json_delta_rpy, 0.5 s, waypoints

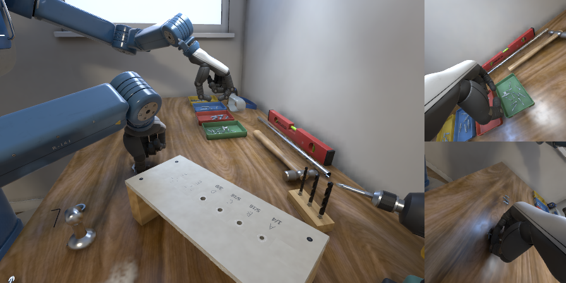R 555 -221 -2, -1 0 -100, -4 100 0, 0, tips 25 57 154, 27 74 156, 9 62 99, -14 57 89, -30 57 80. L 827 -1 125, 0 -1 -100, -100 1 0, 10, tips 25 -44 154, 25 -89 157, 9 -62 105, -14 -57 94, -30 -55 84. Camera 640 -797 361, 20 87 -45, 98 -22 1

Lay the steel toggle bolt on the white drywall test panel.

{"right": {"position": {"x": 0.9, "y": -1.6, "z": 28.2}, "rotation": {"roll": 0.0, "pitch": 0.0, "yaw": -1.8}, "thumb": {"thumb_x": 0.2, "thumb_y": 1.9, "thumb_z": -0.6}, "index": {"index_x": -0.1, "index_y": -2.3, "index_z": -1.0}, "middle": {"middle_x": 0.1, "middle_y": 0.6, "middle_z": -7.0}, "ring": {"ring_x": -0.3, "ring_y": 1.3, "ring_z": -6.7}, "little": {"little_x": -0.1, "little_y": 1.7, "little_z": -5.2}}, "left": {"position": {"x": -0.1, "y": 0.1, "z": 0.1}, "index": {"index_x": 0.0, "index_y": 0.2, "index_z": -0.1}, "middle": {"middle_x": 0.0, "middle_y": -0.1, "middle_z": 0.3}, "ring": {"ring_x": 0.0, "ring_y": -0.2, "ring_z": -0.5}, "little": {"little_x": 0.4, "little_y": 0.1, "little_z": 0.0}}}
